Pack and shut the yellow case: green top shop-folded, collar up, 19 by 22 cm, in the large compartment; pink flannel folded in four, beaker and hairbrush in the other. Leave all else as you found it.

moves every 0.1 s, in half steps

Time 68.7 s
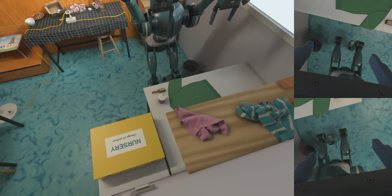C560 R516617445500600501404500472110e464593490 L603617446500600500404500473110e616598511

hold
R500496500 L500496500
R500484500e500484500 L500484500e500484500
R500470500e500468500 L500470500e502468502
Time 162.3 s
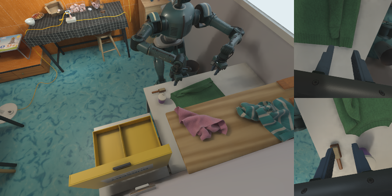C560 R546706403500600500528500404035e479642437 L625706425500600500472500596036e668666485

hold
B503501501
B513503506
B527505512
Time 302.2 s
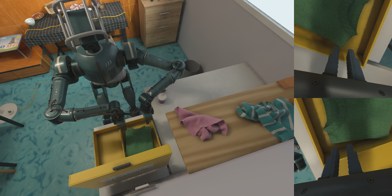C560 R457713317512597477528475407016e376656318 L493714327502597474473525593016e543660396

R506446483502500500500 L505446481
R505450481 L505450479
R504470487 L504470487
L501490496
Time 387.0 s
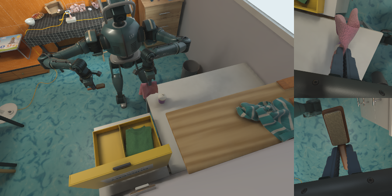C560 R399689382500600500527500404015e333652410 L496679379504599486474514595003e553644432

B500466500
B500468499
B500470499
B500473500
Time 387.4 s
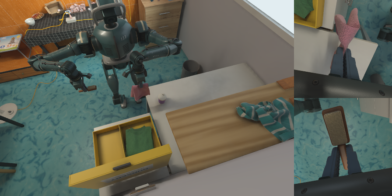C560 R385689378500600500527500404015e319652406 L482679375504599486474514595003e539644427

B500476500
B500480500
B500484500
B500487500
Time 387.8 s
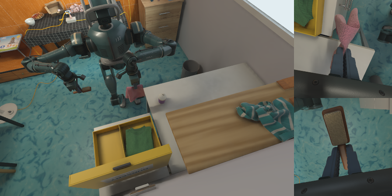C560 R377689376500600500527500404015e310652404 L474679373504599486474514595003e530644425

B500491500
B500495500
B501497500
B504494500
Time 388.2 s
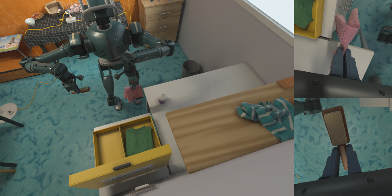C560 R375689375500600500527500404015e307652403 L472679372503599486474514595003e528644424

B508488500
B513480500
R498500498 B516474500
B519470500
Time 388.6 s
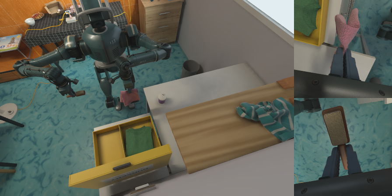C560 R368689367500600500527500404015e301652396 L464679363503599486474514595003e522644417

B521468500
B522467500
B521468500
B520469500
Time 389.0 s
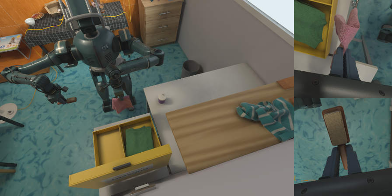C560 R356689354500600500527500404015e290652383 L453679350504599487474514595003e510644404

B518472500
B515477500
B511483500
B506490500
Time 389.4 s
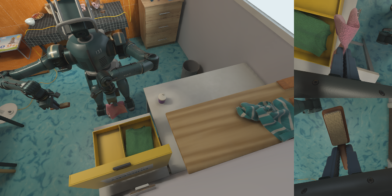C560 R349689345500600500527500404015e281652374 L445679342504599487474514595003e502644395

B503496500
B508495500
B520489500
B533481500
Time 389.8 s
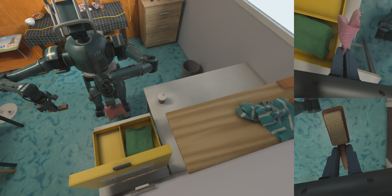C560 R347689339500600499527499404015e280652368 L444679336503599486474514595003e500644390

B542476499
R500502498502502500500 B546473499
B544474500
R500500500500500500500 B538478500
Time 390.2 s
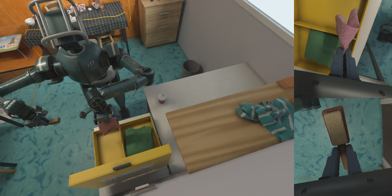C560 R341689317500600500526500403015e274652347 L438679313504599487474514596003e494644368

B527485500
B513493500
hold
hold
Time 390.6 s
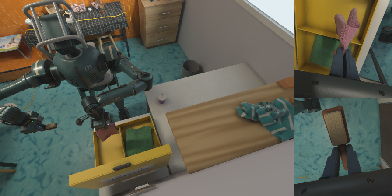C560 R340689311500600500526500404015e272652338 L436679308503599487474514596003e492644359

hold
hold
hold
hold
